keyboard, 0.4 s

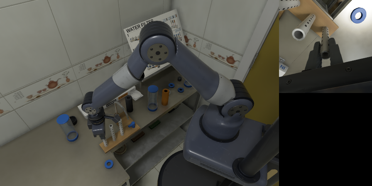R -197 722 451, -1 100 1, 16 1 -99, 17. Base. Camera 1614, -2 71 71, 100 3 0

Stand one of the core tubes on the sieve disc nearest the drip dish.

> a1 r32 w1 x10
